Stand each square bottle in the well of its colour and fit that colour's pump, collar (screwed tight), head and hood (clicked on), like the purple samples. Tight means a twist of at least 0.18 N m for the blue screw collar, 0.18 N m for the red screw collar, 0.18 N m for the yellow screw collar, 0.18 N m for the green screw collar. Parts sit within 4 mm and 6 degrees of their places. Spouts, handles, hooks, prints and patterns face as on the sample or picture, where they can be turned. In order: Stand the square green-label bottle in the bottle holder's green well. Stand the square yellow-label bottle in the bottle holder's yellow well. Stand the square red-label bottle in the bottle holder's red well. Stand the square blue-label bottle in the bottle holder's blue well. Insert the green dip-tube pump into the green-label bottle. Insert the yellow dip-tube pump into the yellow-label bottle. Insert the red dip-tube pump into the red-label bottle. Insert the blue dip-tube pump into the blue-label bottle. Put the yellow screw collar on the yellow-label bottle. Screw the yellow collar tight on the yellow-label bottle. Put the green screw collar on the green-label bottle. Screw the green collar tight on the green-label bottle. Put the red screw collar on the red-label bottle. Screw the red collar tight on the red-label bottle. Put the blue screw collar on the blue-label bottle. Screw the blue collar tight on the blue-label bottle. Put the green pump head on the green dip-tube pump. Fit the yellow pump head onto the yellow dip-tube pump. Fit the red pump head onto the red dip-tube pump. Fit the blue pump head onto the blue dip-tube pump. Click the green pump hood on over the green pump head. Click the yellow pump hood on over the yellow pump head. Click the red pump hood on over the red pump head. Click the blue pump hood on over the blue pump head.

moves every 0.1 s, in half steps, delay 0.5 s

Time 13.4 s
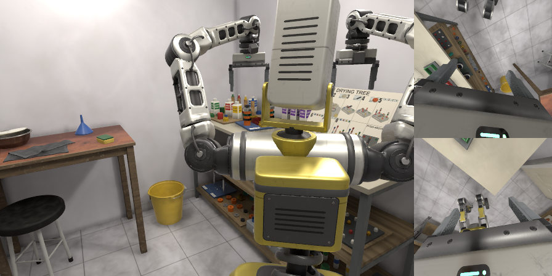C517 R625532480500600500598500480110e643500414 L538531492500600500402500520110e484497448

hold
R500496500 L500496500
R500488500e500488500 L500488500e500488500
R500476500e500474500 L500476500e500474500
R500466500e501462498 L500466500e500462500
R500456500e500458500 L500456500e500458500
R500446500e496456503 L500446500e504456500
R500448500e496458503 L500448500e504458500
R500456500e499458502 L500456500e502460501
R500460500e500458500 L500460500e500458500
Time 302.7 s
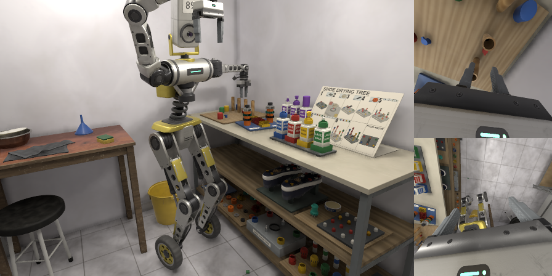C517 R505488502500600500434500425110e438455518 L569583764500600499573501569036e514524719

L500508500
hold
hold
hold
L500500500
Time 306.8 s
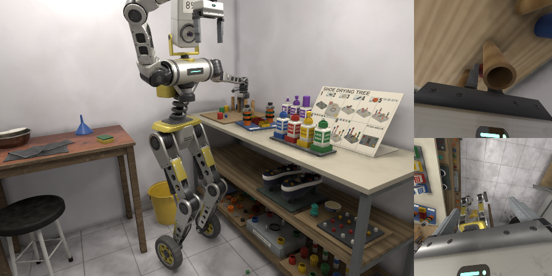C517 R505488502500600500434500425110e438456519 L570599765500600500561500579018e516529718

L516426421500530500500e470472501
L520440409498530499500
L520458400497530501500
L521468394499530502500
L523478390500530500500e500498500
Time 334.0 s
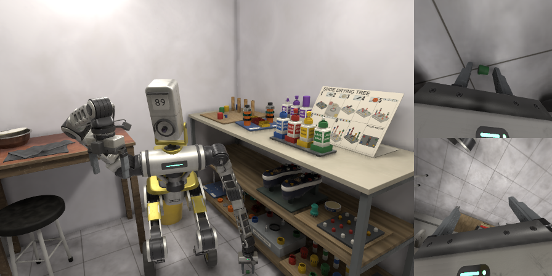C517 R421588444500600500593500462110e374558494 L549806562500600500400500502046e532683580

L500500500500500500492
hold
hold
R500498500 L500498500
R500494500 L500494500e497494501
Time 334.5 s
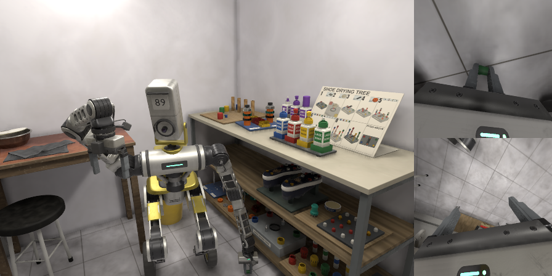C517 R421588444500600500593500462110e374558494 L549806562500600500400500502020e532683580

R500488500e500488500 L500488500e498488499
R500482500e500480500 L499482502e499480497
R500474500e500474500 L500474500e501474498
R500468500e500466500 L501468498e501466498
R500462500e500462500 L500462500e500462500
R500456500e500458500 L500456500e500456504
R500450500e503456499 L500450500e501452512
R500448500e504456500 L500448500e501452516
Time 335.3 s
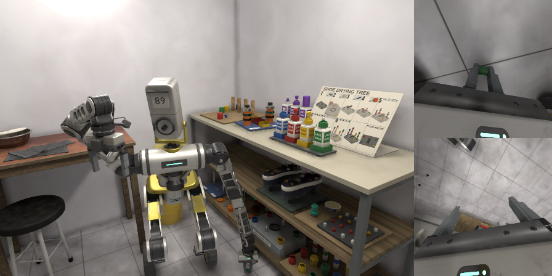C517 R421584444500600500593500462110e375554494 L549803562500600500400500502020e532679581

R500456500e503458499 L499454502e500456509
R500460500e500460500 L500460500e500460500
R500462500e498460499 L500462500e499460497
R500460500e500460500 L498460499e501460498
R500460500e500458500 L500458500e500458500
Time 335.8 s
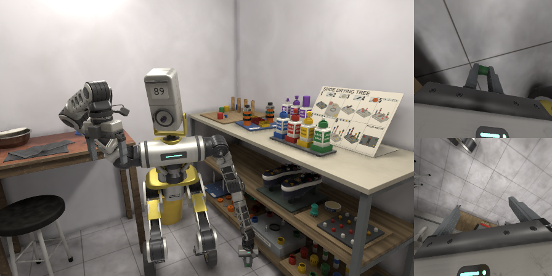C517 R421573444500600500593500462110e375543494 L549791562500600500400500502020e532667583

R500458500e500458500 L500456500e499458502
R500460500e500458500 L500460500e499458497
R500458500e500458500 L500460500e501458498
R500458500e500458500 L500460500e501458498
R500460500e500458500 L500460500e499458497
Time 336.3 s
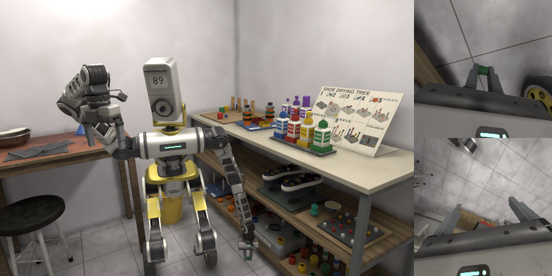C517 R421562444500600500593500462110e375532494 L549780562500600500400500502020e532656583

R500458500e500458500 L500458500e499458502
R500458500e500460500 L500456500e501458503
R500458500e500458500 L500458500e500458500
R500460500e498458499 L500460500e499460497
R500460500e498458499 L500460500e499460497
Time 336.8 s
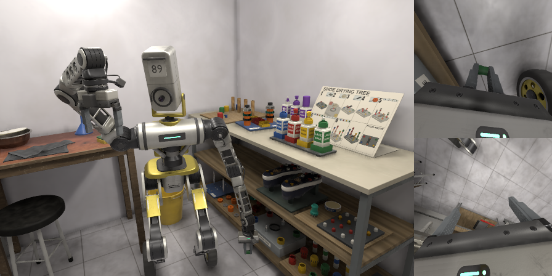C517 R421550444500600500593500462110e375521494 L549769562500600500400500502020e532645583

R500458500e500458500 L500456500e501456503
R500458500e500458500 L498456499e501458503
R500458500e500458500 L500460500e500458500
R500460500e500460500 L500462500e499460497
R500460500e500460500 L500460500e499460497
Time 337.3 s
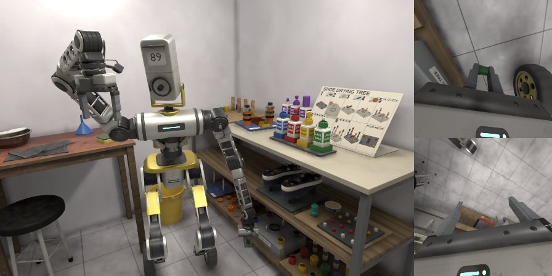C517 R421539444500600500593500462110e375510494 L549758562500600500400500502020e532634583

R500458500e500458500 L500456500e499458502
R500458500e500458500 L500458500e500458500
R500460500e500458500 L500462500e500460496
R500460500e500458500 L500460500e501458498
R500458500e500458500 L500456500e501456503
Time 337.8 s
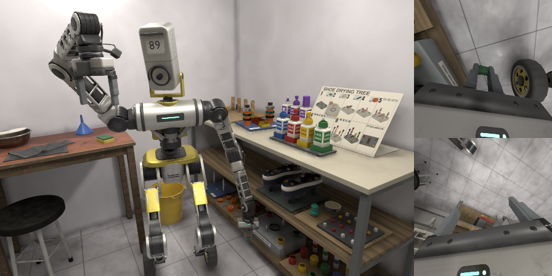C517 R421528444500600500593500462110e375499494 L549746562500600500400500502020e532623583

R500456500e500458500 L500456500e501456503
R500458500e500458500 L500458500e500458500
R500460500e500458500 L500460500e498458499
R500460500e500458500 L500460500e499460497
R500458500e500458500 L500460500e501458498
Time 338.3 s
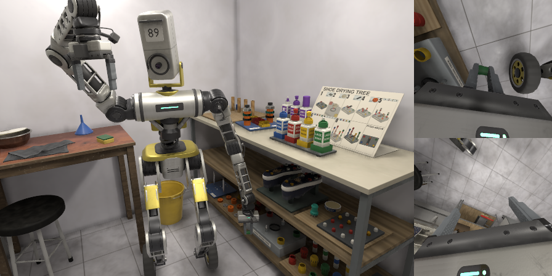C517 R421517444500600500593500462110e375487494 L549735562500600500400500502020e532612583

R500460500e500458500 L500458500e501458498
R500456500e500458500 L501456498e501456503
R500456500e501458498 L500456500e499458502
R500458500e500458500 L500458500e498458499
R500462500e498458499 L499460502e500460496
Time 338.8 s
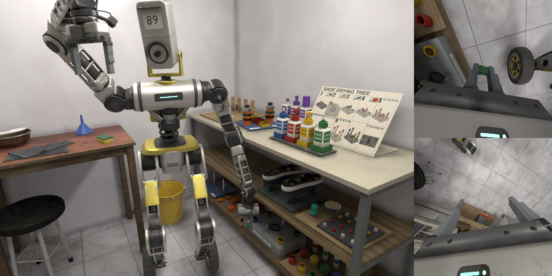C517 R421506444500600500593500462110e375476494 L549724562500600500400500502020e532601583

R500464500e497458501 L500464500e498462490
R500470500e496460500 L500470500e497466483
R500476500e496470500 L498476499e500474487
R500484500e498482499 L500484500e500482496
R500490500e500492500 L503490499e499490502
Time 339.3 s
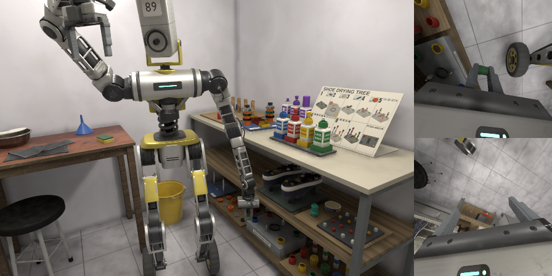C517 R421496444500600500593500462110e375467494 L549714562500600500400500502020e532592583

Le501496503
hold
hold
hold
hold
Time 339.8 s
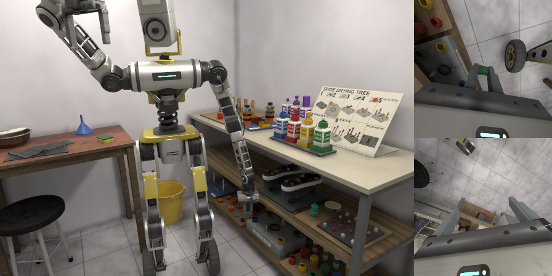C517 R421488444500600500593500462110e374458494 L549706562500600500400500502020e532583580

L501498494
L504496484500498500500
L507494470500496500500
L511492456500494500500e513500484
L515488440500492500500e520500479
L520482421500490500500e524500472
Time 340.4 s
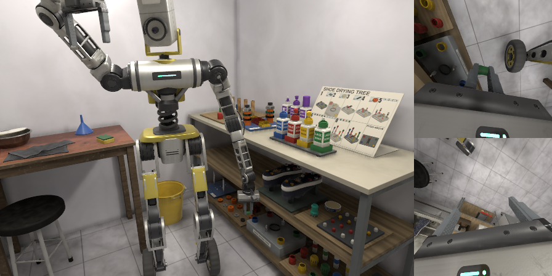C517 R421488444500600500593500462110e374458494 L549706562500600500400500502020e532583580

L522472399500488500500e530500464
L525460376500486500500e538496452
L527446359500486500500e545492442
L525434351500486500500e552486434
L522420352500484500500e553480431
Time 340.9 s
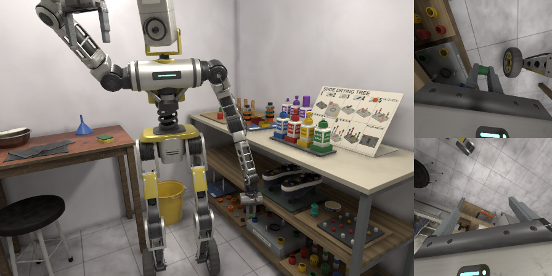C517 R421488444500600500593500462110e374458494 L552704551500600500400500497020e535583577

L518408354500482500500e554472429
L513394361499482502500e557464428
L508380371501482503500e560454432
L502366386502480501500e562442440
L497354409500476500500e566428451
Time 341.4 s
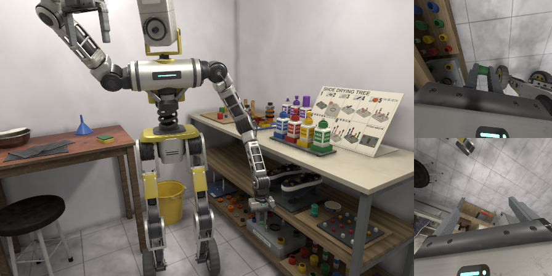C517 R421488444500600500593500462110e374458494 L559690516501600500401501485020e545582564

L497348440500472500500e569416470
L504348471499474502500e569406488
L513356496501478503500e565400504
L527368514502482501500e557398516
L533384528502484501500e547404531
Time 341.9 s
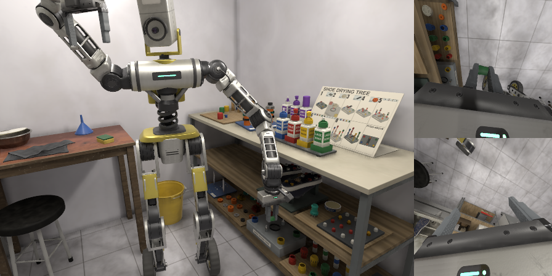C517 R421488444500600500593500462110e374458494 L561655480501600500406501465020e564567544

L532398539499486502500e537408542
L525412547499484502500e526418549
L520426553502484501500e517432554
L515440555502484501500e511440553
L509450552500482500500e506448550
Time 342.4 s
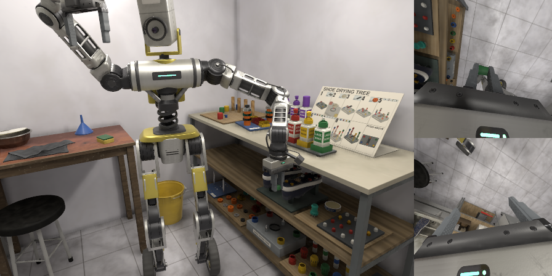C517 R421488444500600500593500462110e374458494 L566618479501600500415501448020e580541546

L504456549500482500500
L499466546502486501500
L498474539502488501500
L497480532500490500500
L497486523500492500500
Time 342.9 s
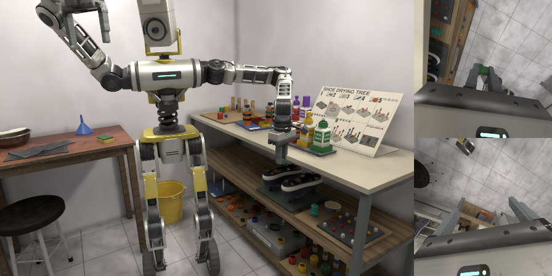C517 R421488444500600500593500462110e374458494 L570600491500600500423500437020e585525557

L497492514500494500500
L499496506
hold
L500500500
hold
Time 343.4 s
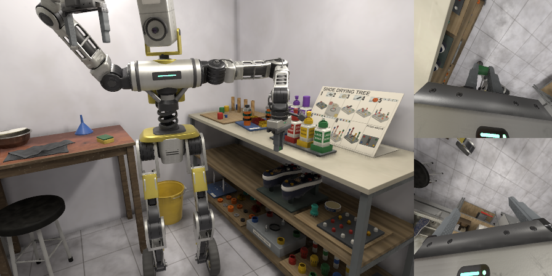C517 R421488444500600500593500462110e374458494 L570592503500600500431500427020e584516570

hold
L512502499500490500500
L527504500500476500500
L540504500500466500500
L543504500500464500500
L543504500500464500500
L543506500500462500500
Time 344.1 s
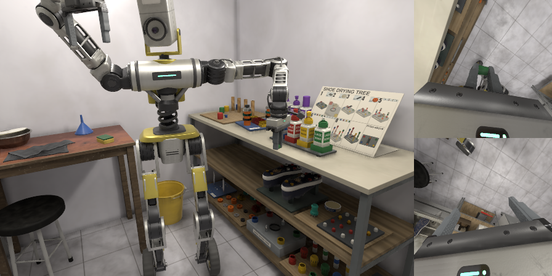C517 R421488444500600500593500462110e374458494 L570592503500600500434500425020e583515571

L545506500498462499500
L545504500498462499500
L545504500500462500500
L543504500500464500500
L543506500500464500500
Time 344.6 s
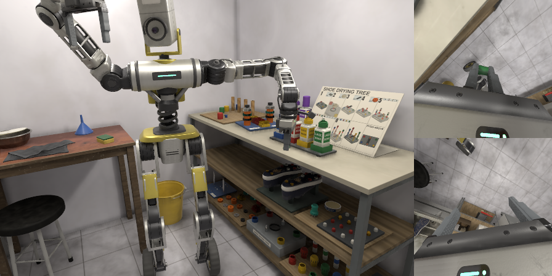C517 R421488444500600500593500462110e374458494 L581593503500600500462500407020e583515572

L543506500501462498500
L543506500501462498500
L543504500500464500500
L542504501500462500500
L542506501500462500500
